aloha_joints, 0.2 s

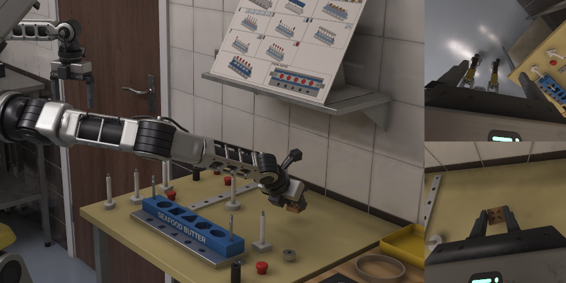R joints 48 91 -76 56 -32 29 -55, 411 -735 55, 72 -16 -68, -22 -98 0, 35. L joints 118 5 -96 82 -62 91 -104, 401 -48 248, 0 0 -100, 0 -100 0, 110. Torso joints 434. Base. Camera -1106 -1205 757, 86 40 -32, 43 -90 0
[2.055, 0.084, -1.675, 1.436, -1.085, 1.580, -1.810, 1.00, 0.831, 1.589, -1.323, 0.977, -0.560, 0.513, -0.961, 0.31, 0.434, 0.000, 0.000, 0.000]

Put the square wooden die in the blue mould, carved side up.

[2.056, 0.083, -1.674, 1.435, -1.084, 1.581, -1.811, 1.00, 0.870, 1.688, -1.384, 1.092, -0.436, 0.616, -1.155, 0.00, 0.433, 0.000, 0.000, 0.000]
